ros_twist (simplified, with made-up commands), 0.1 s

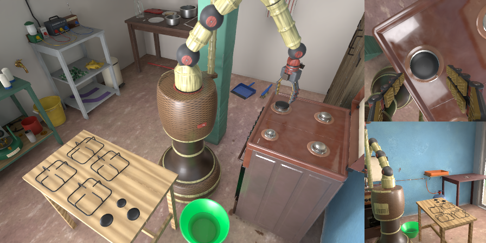R 330 479 885, 0 4 -100, 99 13 1, 91. Base. Camera 1055 -500 1658, -69 30 -66, 44 90 -4

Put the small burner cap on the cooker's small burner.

twist: {linear: {x: 0.050, y: -0.146, z: 0.017}, angular: {x: 0.26, y: -0.03, z: -0.17}}
gripper: {position: 0.060}
cmd_vel: {linear: {x: 0.000, y: 0.000}, angular: {z: 0.00}}
